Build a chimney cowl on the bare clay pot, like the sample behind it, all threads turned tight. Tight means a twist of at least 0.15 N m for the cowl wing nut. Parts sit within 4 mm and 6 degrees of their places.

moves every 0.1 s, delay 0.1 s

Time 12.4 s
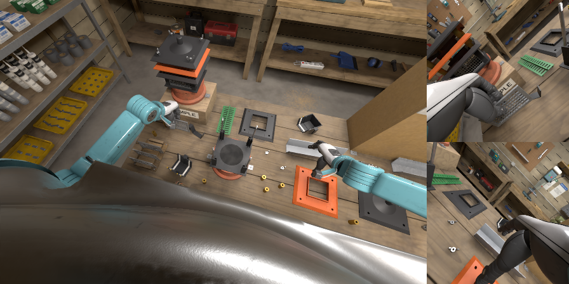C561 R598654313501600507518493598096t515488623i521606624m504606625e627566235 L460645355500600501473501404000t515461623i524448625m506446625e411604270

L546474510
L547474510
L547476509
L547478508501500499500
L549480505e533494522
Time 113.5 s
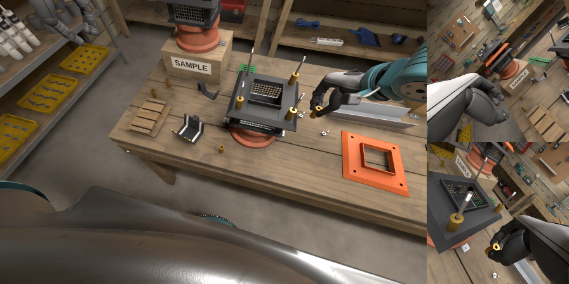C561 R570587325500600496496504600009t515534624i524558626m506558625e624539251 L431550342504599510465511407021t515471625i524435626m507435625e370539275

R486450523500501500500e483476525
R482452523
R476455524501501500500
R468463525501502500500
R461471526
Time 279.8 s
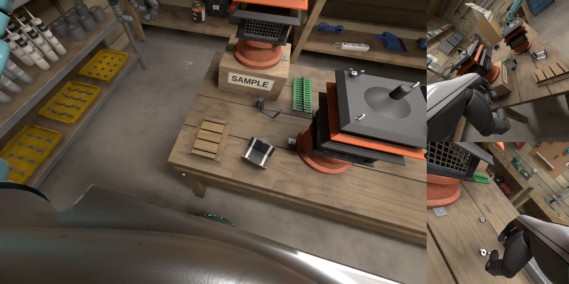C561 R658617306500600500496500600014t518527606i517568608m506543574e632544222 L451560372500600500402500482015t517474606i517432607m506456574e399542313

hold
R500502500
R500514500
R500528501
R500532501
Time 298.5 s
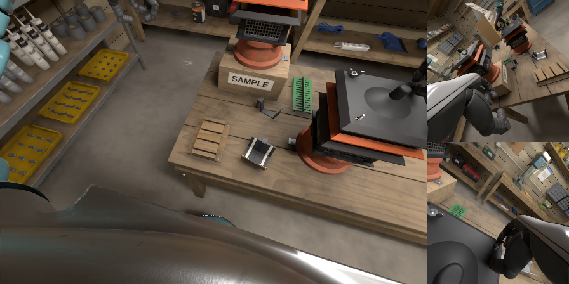C561 R615571325501600500552500585007t514531607i518563608m506544574e630531236 L451561372500600500402500482015t517474606i517432607m506456574e399542312

Rt507501499
R502499500500497501500t507496500i498504499
R502499500500490501500t507494500i498506499
R501493500500486500500t507494500
R499484500500487500500t504496499i498504499
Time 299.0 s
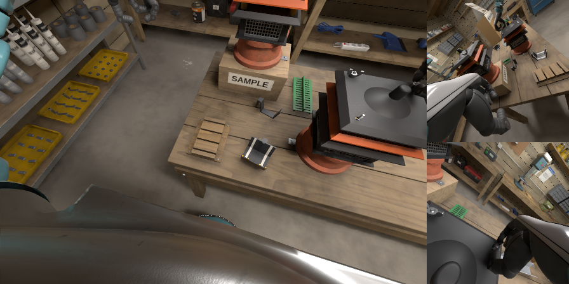C561 R615571325500600500547500588011t518528607i517565608m506544574e630532235 L451561372500600500402500482015t517474606i517432607m506456574e399542312

R506479499500489500500t500499500i500501500
R520484495500490500500t496501500i500499500e502496489
R532497492500491500500e503499484
R538515492500490501500
R537531495500489501500
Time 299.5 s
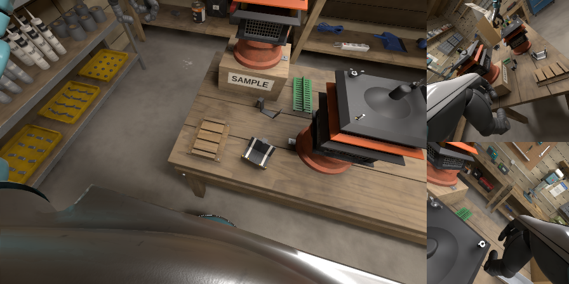C561 R623564323500600500528500596015t519525606i517568607m506544574e631530230 L451561372500600500402500482015t517474606i517432607m506456574e399542313

R532541498500489500500
R526546500500489499500
R521548501500489499500
R516550502500490500500
R512551503500490500500
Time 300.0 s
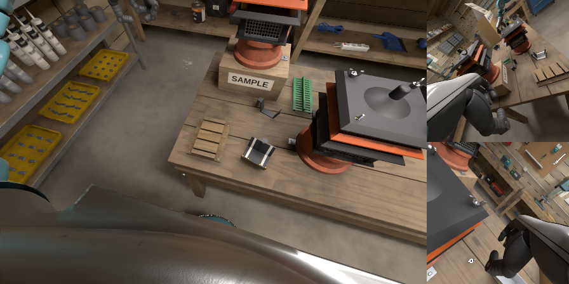C561 R638585322500600500508500600015t518526606i517568607m506544574e632537227 L451561372500600500402500482015t517474606i517432607m506456574e399542313

R508551505501490500500e498514515
R504551508501490500500
R501546508500491499500
R500536505500494499500
R500521502
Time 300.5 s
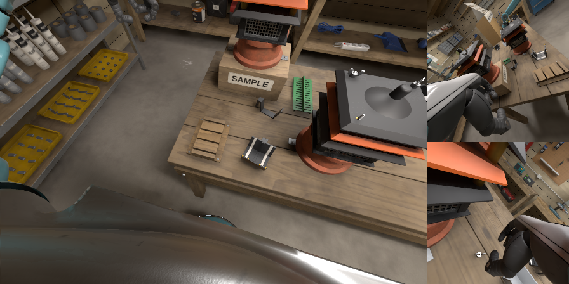C561 R642611325500600500490500599015t518526606i517568607m506544574e630545234 L451560372500600500402500482015t517474606i517432607m506456574e399542312

R500509501
hold
R500500500
hold
R500507499
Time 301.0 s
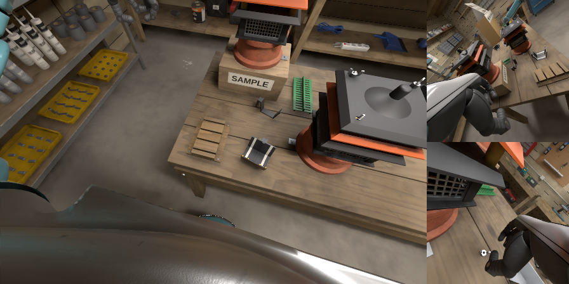C561 R642617326500600500488500599015t518526606i517568607m506544574e629548236 L451560372500600500402500482015t517474606i517432607m506456574e399542312

R500521500
R500531500
R500530501
R500523500
R500515500
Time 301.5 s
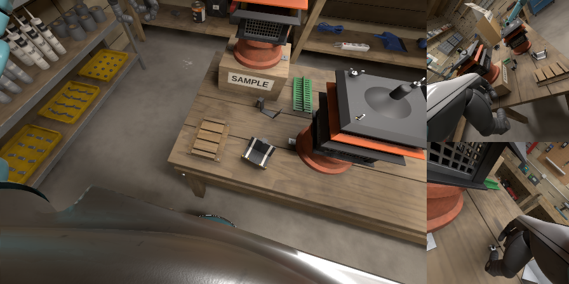C561 R642628326500600500488500599015t518526606i517568607m506544574e627553239 L451560372500600500402500482015t517474606i517432607m506456574e399542312

R500509500
hold
R500501500
hold
Ri500500501
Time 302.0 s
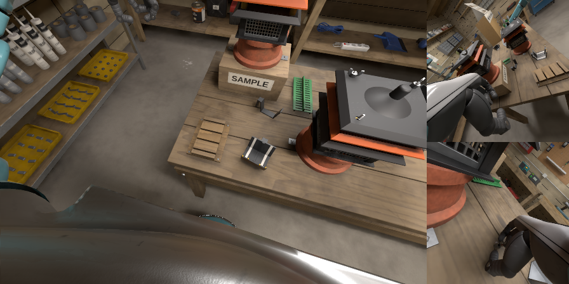C561 R642632326500600500488500599015t518526606i517568607m506543574e626556240 L451560372500600500402500482015t517474606i517432607m506456574e399542313

Rt500505500i501496501
hold
Ri501495500
Ri500495500
Rt500501500i500495500
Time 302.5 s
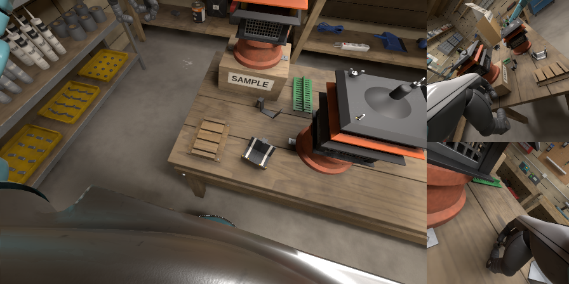C561 R642632326500600500488500599008t518530606i518563608m506544574e626556240 L451560372500600500402500482015t517474606i517432607m506456574e399542313

Rt500502500i500495500
Rt500503500i501495500
Rt500503500i501495500
Rt500499500i500499500
Rt500501498i500498498m500500499
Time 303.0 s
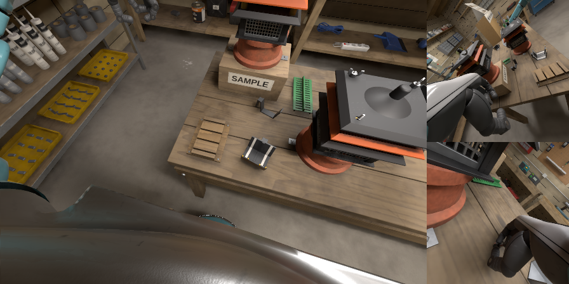C561 R642631326500600500488500599003t518533607i519558608m506543574e626556240 L451560372500600500402500482015t517474606i517432607m506456574e399542313

Rt500503498m500500497
Rt500504498i500497498
Ri500497499m500500497
Rm500500497
Rm500500497
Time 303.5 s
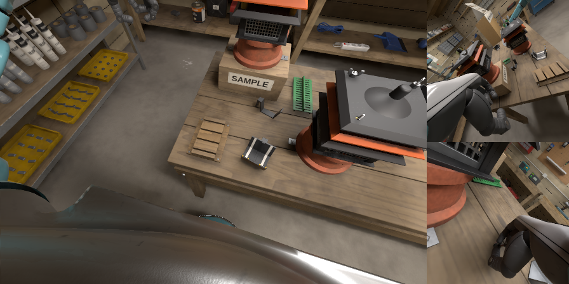C561 R642632326500600500488500599002t518534606i518558607m506544570e626556240 L451560372500600500402500482015t517474606i517432607m506456574e399542313

R500498500m500500497
R500495500
R500484499m500500497
R500467496500501500500e508479488
R500454491500504500500e510471478
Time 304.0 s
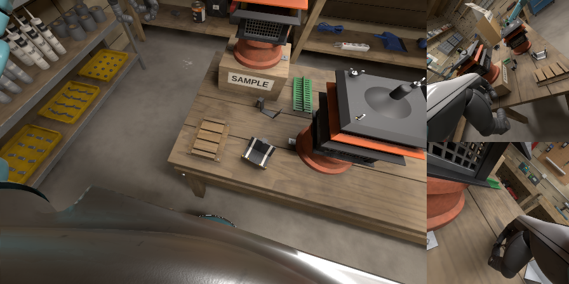C561 R642627325500600500488500599002t518534606i518558608m506544566e627554239 L451560372500600500402500482015t517474606i517432607m506456574e399542312

R499448484500507501500
R498447479501508501500
R496447478501509500500
R494447479500510500500
R491447479500511500500
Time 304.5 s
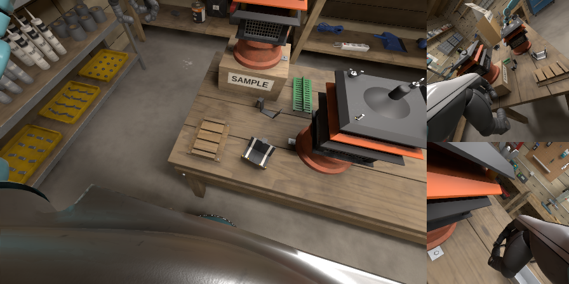C561 R641600316501600502502498600002t518534606i518558608m506544565e632541223 L451561372500600500402500482015t517474606i517432607m506456574e399542313

R488448480500511500500
R483449481500511501500
R477451483500511501500
R468456486501512500500
R461461489501513500500
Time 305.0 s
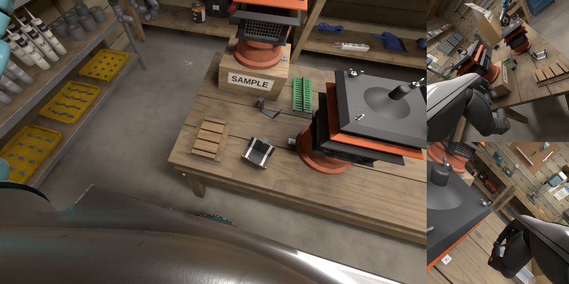C561 R632573306501600502522497598002t518534606i518558608m506544565e632536210 L451561372500600500402500482015t517474606i517432607m506456574e399542313

R455467491500513500500
R450473492500514500500
R446479493500514500500e500488527 Le500501500
R445487494501514500500e498485536
R444496496501515500500e495483546
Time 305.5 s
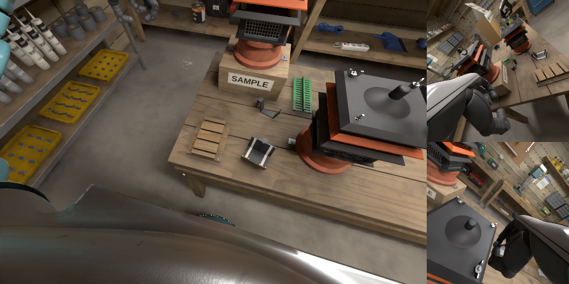C561 R607558301503600504545495589001t518534606i518558608m506544565e632532216 L451561372500600500402500482015t517474606i517432607m506456574e399542313

R443505499500516500500
R444511503500516500500
R450516504500515500500e478481562
R462518504500512500500e479480546
R477515502500508500500e485483527
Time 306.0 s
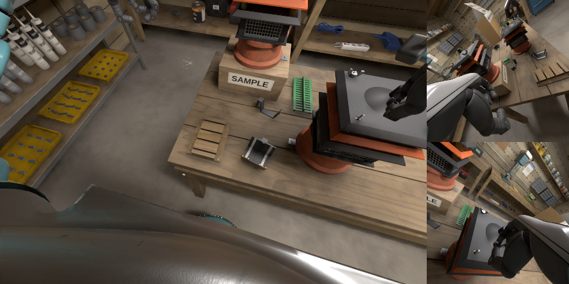C561 R579562301505600504568494573001t518534606i518558608m506544565e626523245 L451561372500600500402500482015t517474606i517432607m506456574e399542312

R490508501
hold
hold
hold
R500504500498500495500e496494507
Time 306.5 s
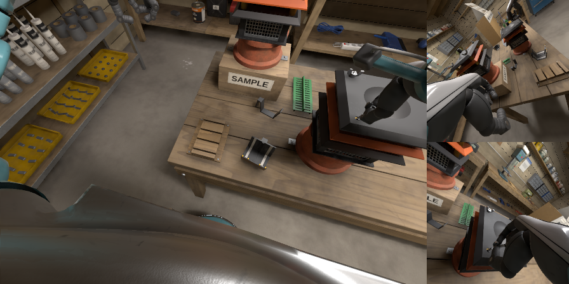C561 R575565302505600503571494570001t518534606i518558608m506544565e621519253 L451560372500600500402500482015t517474606i517432607m506456574e399542313

R500508500496500490500e488488514
R500508500e489488510
R500507500499500497500e497494503
R500506500e499494500
R500506500e499496500
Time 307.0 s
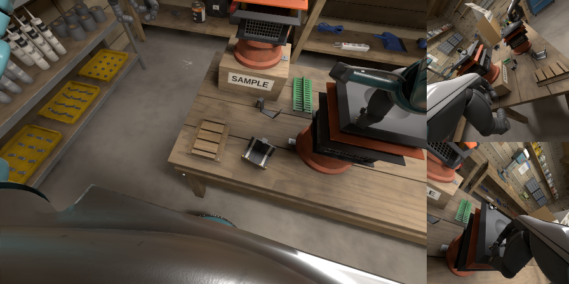C561 R575569302515599500570490570001t518534606i518558608m506544565e617515257 L451560372500600500402500482015t517474606i517432607m506456574e399542313

R500505500e498496500
R500505500e499497500
R500503500e499498500
Re500497499
hold
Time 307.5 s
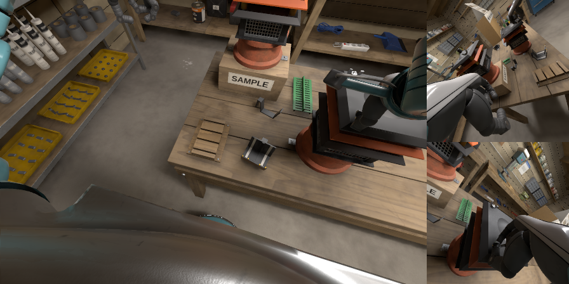C561 R575571302515599500570489570001t518534606i518558607m506544565e617513257 L451560372500600500402500482015t517474606i517432607m506456574e399542313

hold
hold
hold
R500494500500499500500t500501500i500498499e500493496
R500486500501498501500t501500500i500499500e499484490
R499478503503495501500t500499500i500501500
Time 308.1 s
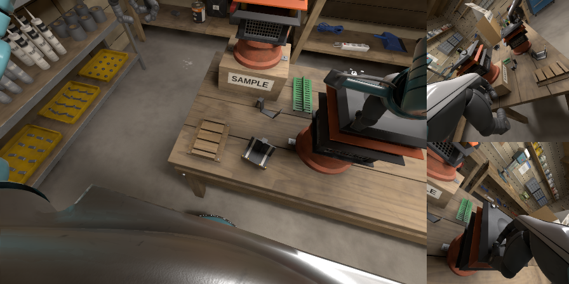C561 R575570302515599500570490571002t518534606i518558608m506544565e616512256 L451561372500600500402500482015t517474606i517432607m506456574e399542313

R499476506504492502500t500498500i500503500
R503485507505490502500t499493501i499508500m500500504
R506494508506489502500t498488500i498513500m500500506
R507500509505490502500t498485501i498516500m500500506
R506502509503493502500t498485507i498518506m500500505
